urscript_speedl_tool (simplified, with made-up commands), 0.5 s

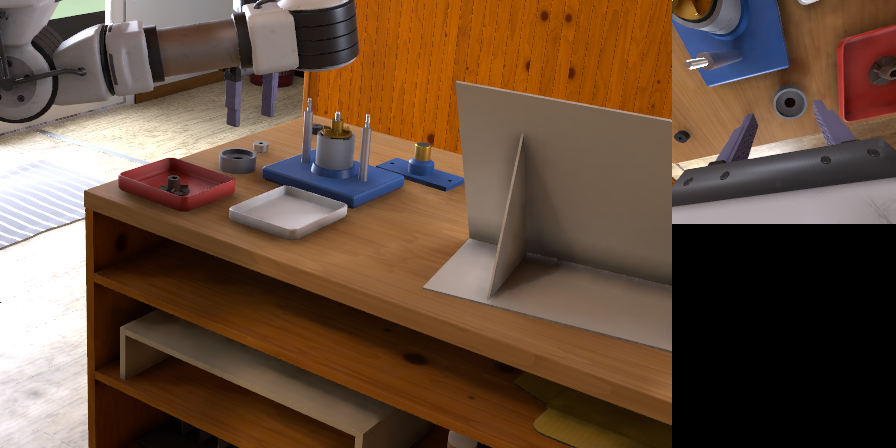R -98 513 1701, 0 100 0, -60 0 -80, 72. Base. Camera 608, 3 38 93, 100 -7 0

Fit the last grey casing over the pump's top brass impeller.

speedl(in_tool([-0.028, 0.011, 0.076, 0.00, 0.01, 0.00]), a=5)
rq_move(88)
set_base([0.000, 0.000, 0.000])
